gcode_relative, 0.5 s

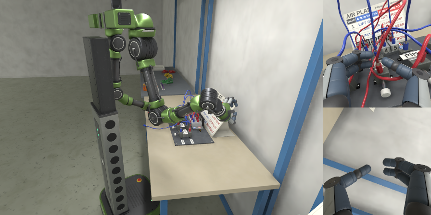R 402 -612 417, 97 18 -16, 8 42 91, 24, tips 0 -21 130, 12 20 130, -12 20 131. L 489 32 102, 87 -49 -7, -48 -81 -34, 17, tips 0 18 129, 12 -16 131, -12 -16 131. Base. Camera -362 -1148 804, 47 78 -40, 86 -52 0

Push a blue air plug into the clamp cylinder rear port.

T1 G91 G1 X0.2 Y0.0 Z-0.1 A0.0 B0.0 C0.0 S24.2
T2 G91 G1 X-61.5 Y24.3 Z42.1 A4.3 B13.0 C-0.4 S25.1
T2 M100 (thumb) 0.0 1.3 0.2
T2 M100 (index) 0.0 -2.4 0.1
T2 M100 (middle) 0.0 -3.2 -0.1
